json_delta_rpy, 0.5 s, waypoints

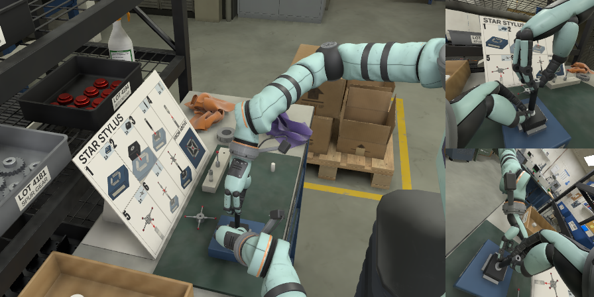R 456 -14 986, 0 -2 -100, 22 98 -2, 3, tips 12 32 104, 20 47 105, 5 48 105. L 455 6 927, 1 -75 -67, -100 -1 0, 0, tips 15 -32 104, 14 -45 105, 5 -37 60. Base. Camera 284 649 1649, 24 -77 -59, -96 -28 -2

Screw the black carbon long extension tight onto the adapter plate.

{"right": {"position": {"x": -1.0, "y": 1.8, "z": -0.6}, "rotation": {"roll": 0.7, "pitch": -0.1, "yaw": -63.2}, "grip": 0.00, "thumb": {"thumb_x": 2.1, "thumb_y": 7.3, "thumb_z": -2.5}, "index": {"index_x": -1.3, "index_y": -4.4, "index_z": -1.2}, "middle": {"middle_x": -0.2, "middle_y": -5.6, "middle_z": -2.2}}, "left": {"position": {"x": 0.1, "y": 0.4, "z": -2.6}, "rotation": {"roll": 0.2, "pitch": 0.2, "yaw": 0.0}, "thumb": {"thumb_x": -1.6, "thumb_y": 0.9, "thumb_z": 0.2}, "index": {"index_x": -0.4, "index_y": -2.2, "index_z": 0.8}, "middle": {"middle_x": 0.0, "middle_y": 0.0, "middle_z": 0.2}}, "base": {"forward": 0.1, "left": 0.2, "turn_left": 0.0}}
